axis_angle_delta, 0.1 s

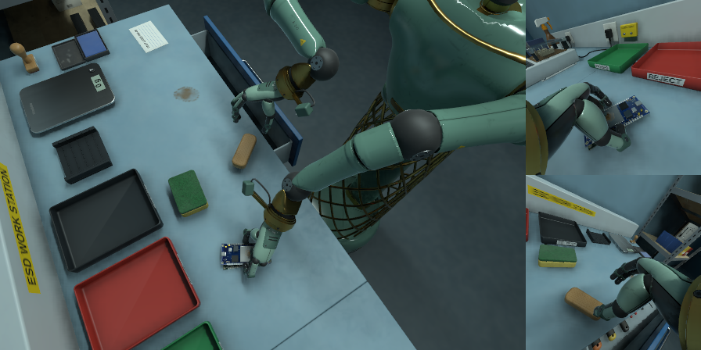R 415 -155 116, 30 10 -95, 61 -79 11, 55, tips 12 6 105, 17 73 106, 4 73 105. L 565 66 9, 46 -27 -85, -51 -86 0, 25, tips 14 -13 91, 13 -65 91, 5 -37 56. Camera 602 178 645, -24 -36 -90, -85 52 2

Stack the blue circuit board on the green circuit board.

right position: 0.0 0.0 0.0; gripper: 5.5; thumb: 0.0 -0.1 0.0; index: 0.0 0.0 0.0; middle: 0.0 0.0 0.0
left position: 0.0 0.0 0.0; rotation: 0.56 0.07 -0.82 0.1; gripper: 2.4; thumb: -0.1 0.0 0.0; index: 0.0 0.1 0.0; middle: 0.0 0.0 0.0
